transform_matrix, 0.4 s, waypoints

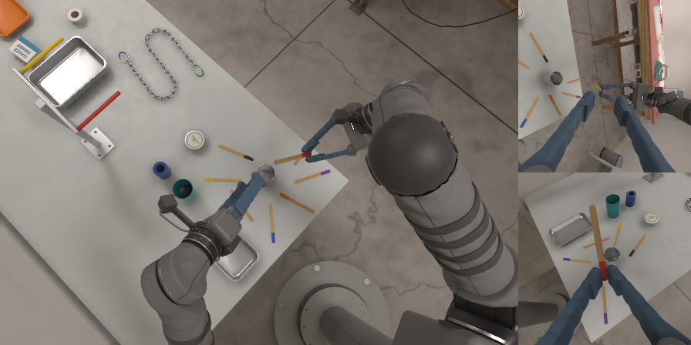R 420 -399 1008, 49 49 -72, 71 -70 1, 8. L 505 -240 1153, -11 -81 -58, -46 -47 75, 32. Camera 432 -126 1881, 9 -20 -98, -91 -42 0
right matrix: 0.499 0.713 0.492 0.420 0.520 -0.701 0.489 -0.399 0.693 0.012 -0.720 1.008; gripper: 0.008
left matrix: 0.882 -0.459 -0.108 0.505 -0.345 -0.473 -0.811 -0.240 0.321 0.752 -0.575 1.153; gripper: 0.032

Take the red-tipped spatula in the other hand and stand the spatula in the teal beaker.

right matrix: 0.357 0.758 0.545 0.437 0.455 -0.651 0.607 -0.358 0.815 0.031 -0.578 1.068; gripper: 0.000
left matrix: 0.893 -0.436 -0.112 0.489 -0.333 -0.471 -0.817 -0.258 0.304 0.767 -0.566 1.153
